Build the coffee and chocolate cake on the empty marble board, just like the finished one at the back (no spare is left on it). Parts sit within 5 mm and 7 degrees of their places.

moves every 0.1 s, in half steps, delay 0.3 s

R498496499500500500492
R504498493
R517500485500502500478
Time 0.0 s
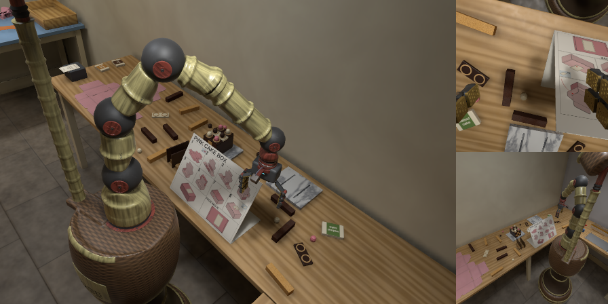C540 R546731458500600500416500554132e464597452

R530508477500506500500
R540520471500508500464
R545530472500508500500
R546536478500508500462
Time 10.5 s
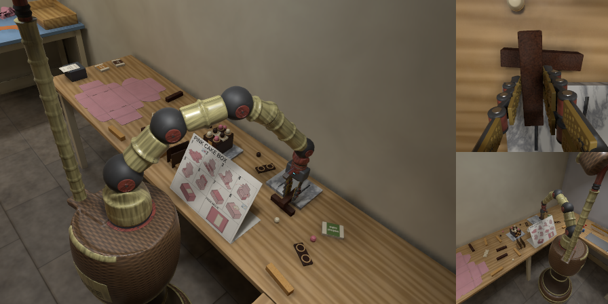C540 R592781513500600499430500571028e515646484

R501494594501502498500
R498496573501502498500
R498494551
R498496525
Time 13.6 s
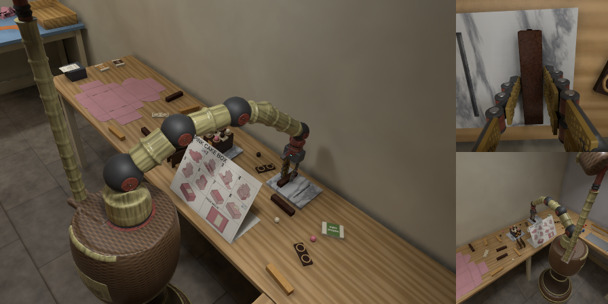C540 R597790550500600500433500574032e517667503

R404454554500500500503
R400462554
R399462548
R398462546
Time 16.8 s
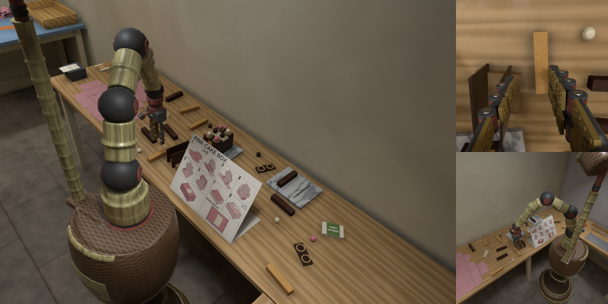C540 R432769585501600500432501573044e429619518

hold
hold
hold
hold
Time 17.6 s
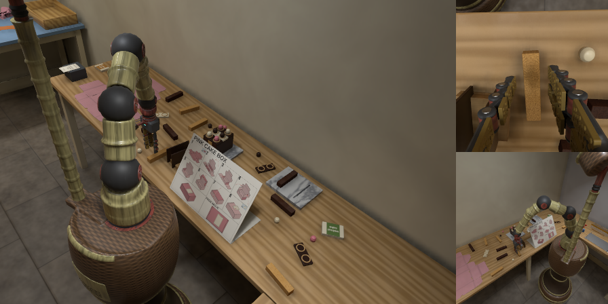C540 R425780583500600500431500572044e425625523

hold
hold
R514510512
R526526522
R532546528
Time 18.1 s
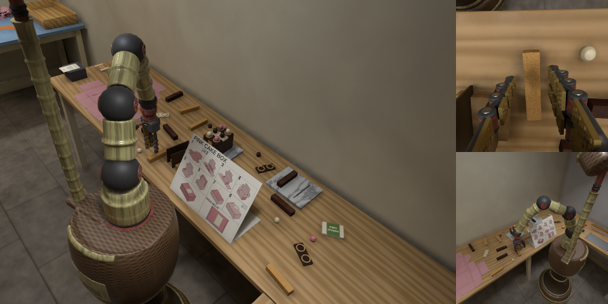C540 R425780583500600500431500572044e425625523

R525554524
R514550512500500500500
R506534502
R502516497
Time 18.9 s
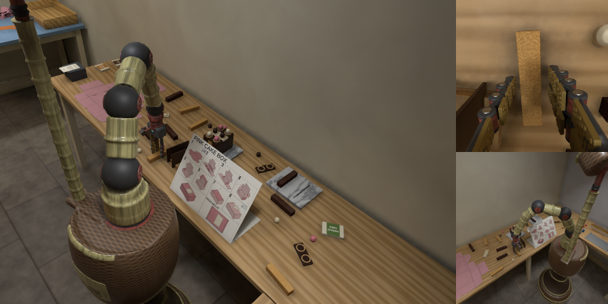C540 R431794589500600500431500572044e429636532

hold
hold
hold
hold
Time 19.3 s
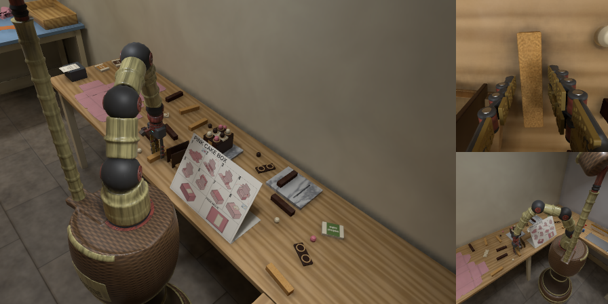C540 R431794589500600500431501572044e429637533

hold
R501496498
hold
hold
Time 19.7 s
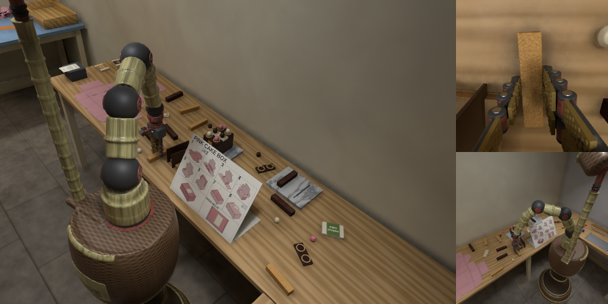C540 R431794589500600500431501572028e429636533

hold
R501470498
R504442498
R512410500
R523398498
R538392501
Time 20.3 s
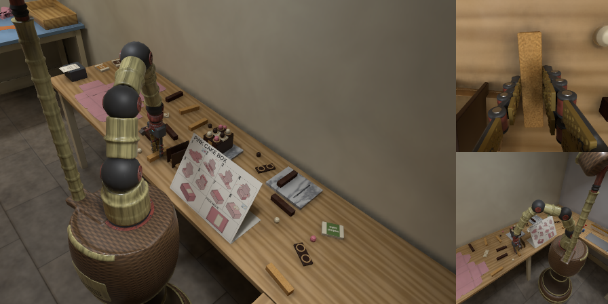C540 R431791590500600500431501572028e429636532

R557402501
R578422501
R597440502
R605450500
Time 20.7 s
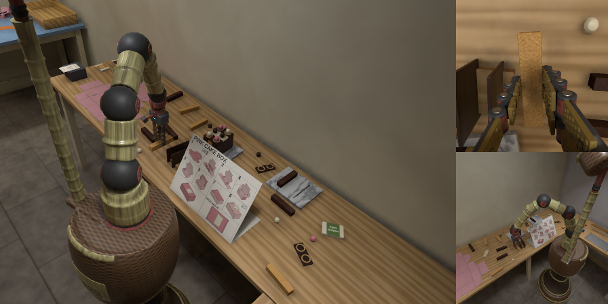C540 R435774589500600500431500572028e431624523

R608452497
R607454494
R606456491
R609466490
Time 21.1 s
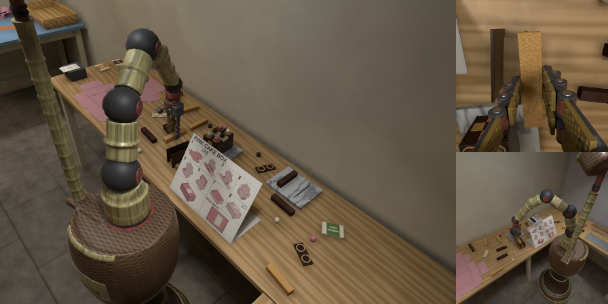C540 R456760590500600500431500572028e439618517

R613478485
R615490482500502500500
R615494482
R614498477
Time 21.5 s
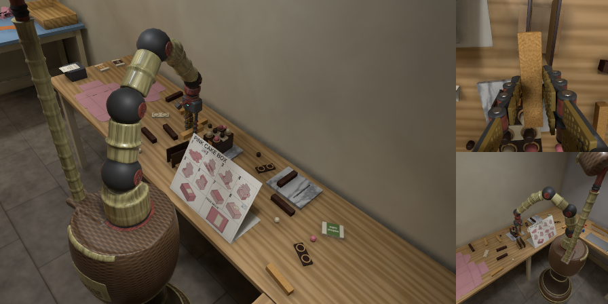C540 R478753588500600500431500572028e449616513

R612498475
R611502470
R609506469
R609516466
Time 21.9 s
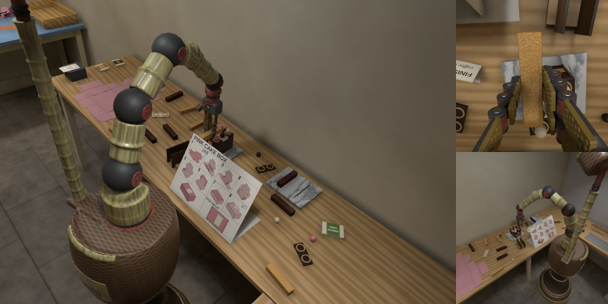C540 R501753585499600500432499573028e460618512

R607522465
R605526461
R604526458
R602526454
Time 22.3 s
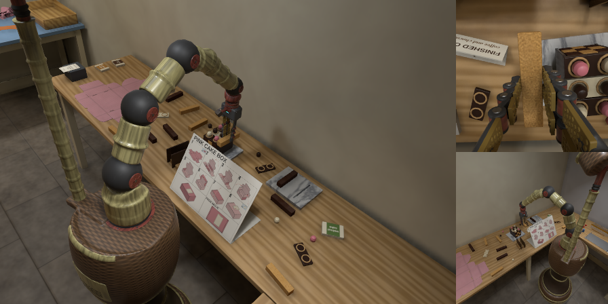C540 R523755579499600500432500573028e471622511

R600526453
R598526452501502498500
R598526450
R596526448
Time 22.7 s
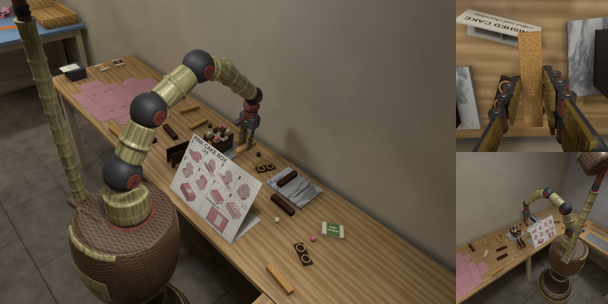C540 R545761570499600500432500573028e484629510

R596526446
R594526445
R592526441
R590526440
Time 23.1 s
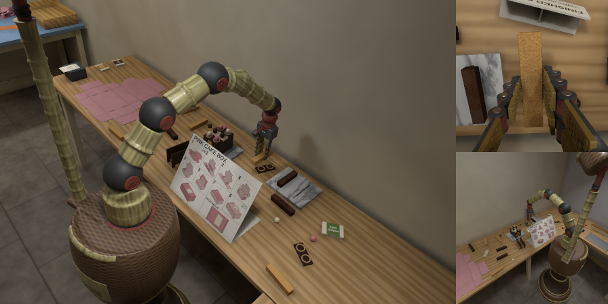C540 R565767561499600500432499573028e496637506

R587526437
R584526438
R577528441
R558526452
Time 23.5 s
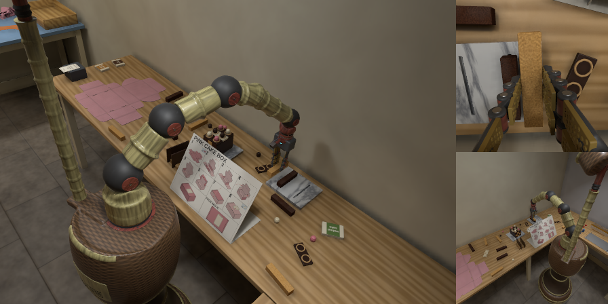C540 R582773550499600500432499573028e507647501

R538522468
R517512485
hold
hold
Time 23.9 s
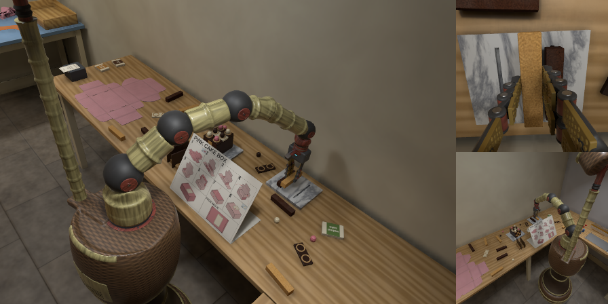C540 R599780538499600500432499573028e517657496

hold
hold
hold
hold
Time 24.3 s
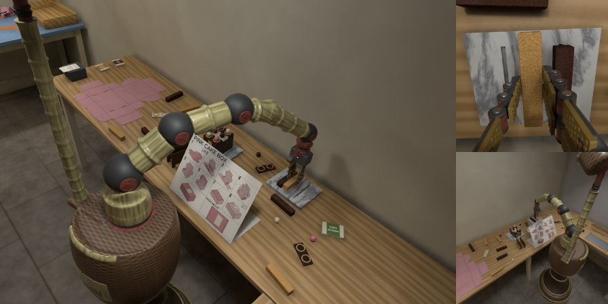C540 R600781536500600500432500573028e518660495

R493494500
hold
hold
hold
hold
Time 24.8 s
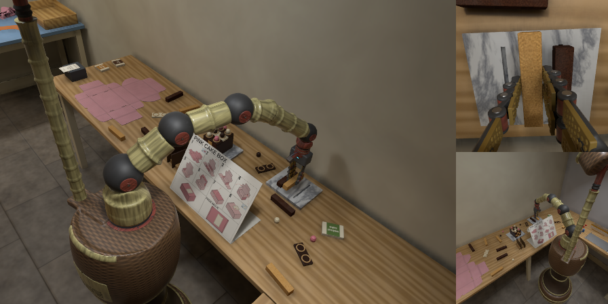C540 R600781536500600500432500573028e518659495

hold
R509506511500502500500
R520518520
R521532523
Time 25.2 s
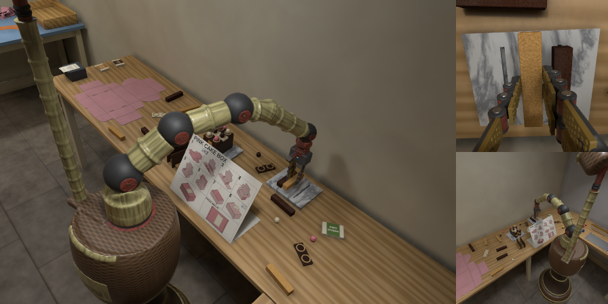C540 R600781537500600500432500573028e518659495

R515536514
R506530506
R500518500501500498504
R496508499
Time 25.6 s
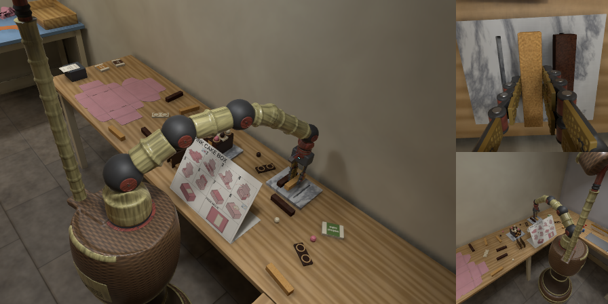C540 R604786540499600500433500574028e520667497

hold
hold
hold
hold
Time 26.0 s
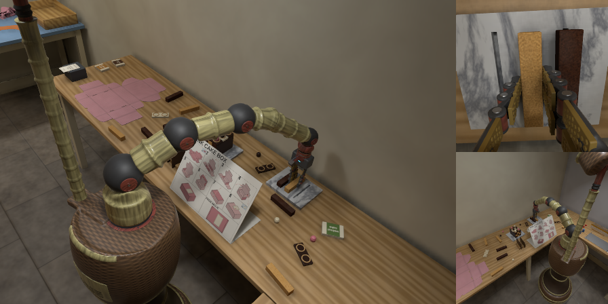C540 R605790541500600500433500574028e521671498

hold
hold
hold
R497494498
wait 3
R496470499
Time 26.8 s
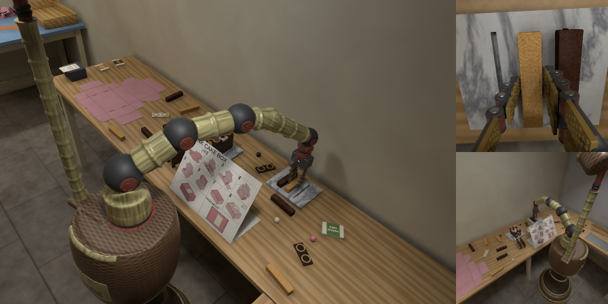C540 R605790541500600500433500574032e521671498

R496440499
R498404499
R495390497
R497382498
R496388499
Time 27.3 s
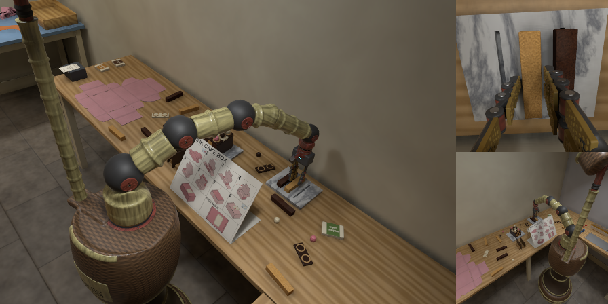C540 R605783541500600500433500574032e520668497

R497408501
R498432499
R498464499
R498484499
